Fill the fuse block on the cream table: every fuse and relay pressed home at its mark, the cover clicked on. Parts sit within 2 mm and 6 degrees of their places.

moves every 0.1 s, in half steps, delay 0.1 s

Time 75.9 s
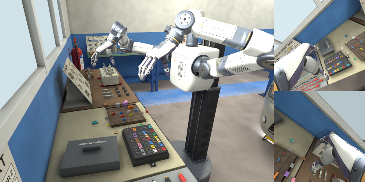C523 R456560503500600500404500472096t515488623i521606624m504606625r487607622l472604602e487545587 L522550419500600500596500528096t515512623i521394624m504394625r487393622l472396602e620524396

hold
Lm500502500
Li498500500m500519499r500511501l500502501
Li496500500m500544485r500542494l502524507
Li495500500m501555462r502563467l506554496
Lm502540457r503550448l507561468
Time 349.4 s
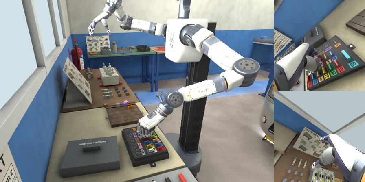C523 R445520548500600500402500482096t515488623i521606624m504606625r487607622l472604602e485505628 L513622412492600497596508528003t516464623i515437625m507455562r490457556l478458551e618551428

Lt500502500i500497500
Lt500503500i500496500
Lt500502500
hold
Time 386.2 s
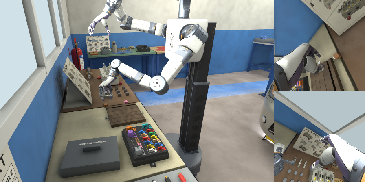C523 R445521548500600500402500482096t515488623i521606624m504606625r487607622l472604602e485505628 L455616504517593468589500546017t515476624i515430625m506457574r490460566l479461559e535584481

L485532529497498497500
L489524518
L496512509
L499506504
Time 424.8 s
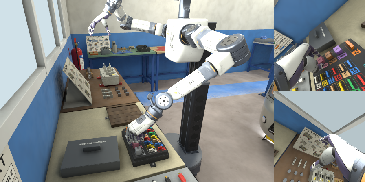C523 R445521548500600500402500482096t515488623i521606624m504606625r487607622l472604602e485505628 L502620401495600498595505529012t515470624i516432625m506455562r490457556l478458551e595526416

L500470500500494500500m500501506r500503503
L492456500500480500500i499500500m500500507r500502506l501502505
L476450498500460500500t500502501m500500506r500501505l501501503
L456460496500446498500m500499504
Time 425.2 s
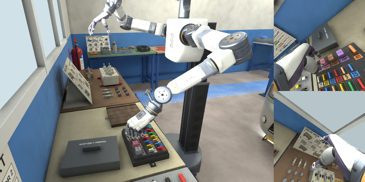C523 R445520548500600500402500482096t515488623i521606624m504606625r487607622l472604602e485505628 L500612401496600498590505543015t515474624i515432625m506456569r490459562l479460555e596524416

L438474491500440498500m500500502r500500502l500500502
L431490489500440498500m500500502r500500502
L429498489500438498500m500500502r500500502e410538505
L431500489500438498500m500500502r500500502l500500502
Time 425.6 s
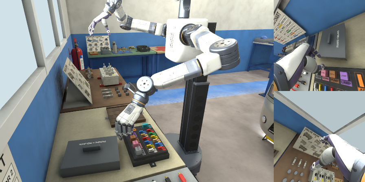C523 R445521548500600500402500482096t515488623i521606624m504606625r487607622l472604602e485505628 L487609399498600497564503577016t515475625i515431625m506456572r490459564l478461557e582531416

L429498489500438498500m500500502r500500502
L430502491502440499500m500500502l500500502
L430504491502440499500
L432506490500442498500l501500501
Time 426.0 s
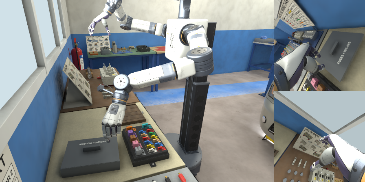C523 R445521548500600500402500482096t515488623i521606624m504606625r487607622l472604602e485505628 L473609396499600499526501597016t515475625i515431625m506457574r490459566l478461559e561539422

L434508490500444498500
L444510493500452500500
L458510496500462500500
L472508497500472500500
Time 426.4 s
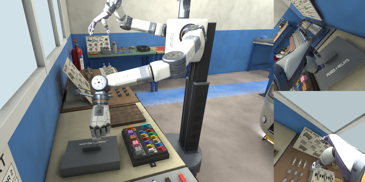C523 R445521548500600500402500482096t515488623i521606624m504606625r487607622l472604602e485505628 L462610395500600500491500600016t515475625i515431625m506457574r490459566l479461559e540543434

L484504498500484500500
L494502499
hold
hold
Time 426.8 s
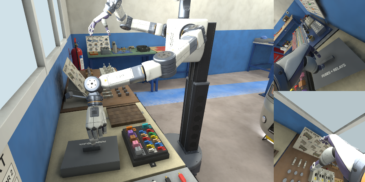C523 R445521548500600500402500482096t515488623i521606624m504606625r487607622l472604602e485505628 L460611395500600500484500599016t515475625i515431625m506457574r490459566l479461559e535544438

hold
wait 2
L490514498496500499500t500499500i500501500
L480526497494500499500
L480534499492500498500
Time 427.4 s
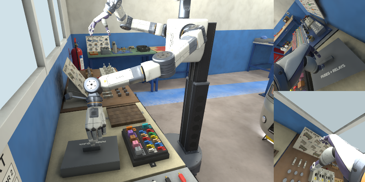C523 R445520548500600500402500482096t515488623i521606624m504606625r487607622l472604602e485505628 L458614394501600498484502599015t515474625i515432625m506457574r490459566l479461559e532545441

L486530499i500501500
L494524499496500501500
L499518498
hold
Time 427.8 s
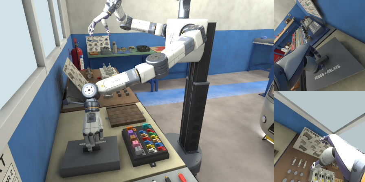C523 R445521548500600500402500482096t515488623i521606624m504606625r487607622l472604602e485505628 L456619394501600495484505599015t515474625i515432625m506457574r490459566l479461559e528548446

L500504500
hold
Lt500494500i500505500
hold
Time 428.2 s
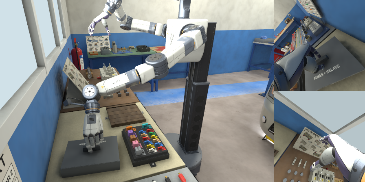C523 R445521548500600500402500482096t515488623i521606624m504606625r487607622l472604602e485505628 L456619394501600495484505599013t515473625i515433626m506456574r490459566l479461559e528548447

Lt500495500i500506500
Lt500495500i501506500
Lt500495500i501506500
Lt500495500i501506500
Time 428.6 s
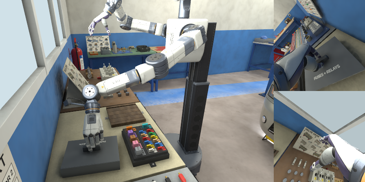C523 R445521548500600500402500482096t515488623i521606624m504606625r487607622l472604602e485505628 L456619394501600495484505599004t515467625i516440626m506456574r490459566l479461559e528548447

Lt501492497i501508497
Lt502476490i504524489m500500497r500500497l500500498
Lt505463480i508537478
Lt506459477i508539475m500500497r500500497l500500497
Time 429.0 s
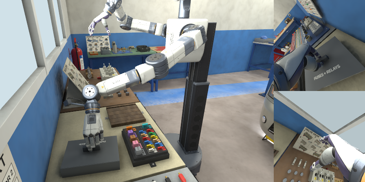C523 R445521548500600500402500482096t515488623i521606624m504606625r487607622l472604602e485505628 L456619394501600495484505599000t516464624i518442625m506456572r490459564l479461558e528548447

Li507540474m500500497r500500497
Lt506460477m500500497r500500497l501499498
Lm500500497r500500497l501499498
Lm500500497r500500497l500499498
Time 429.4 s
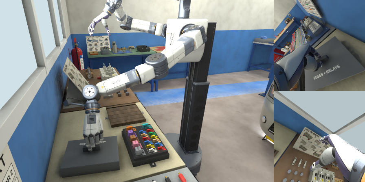C523 R445521548500600500402500482096t515488623i521606624m504606625r487607622l472604602e485505628 L456619394501600495484505599000t515464624i516442625m506456568r490459560l479460554e528548447

hold
L500496500m500500497r500499497l500500498
L500484500
L500466500m500500497l500499498
L502450500500506500500e519472463
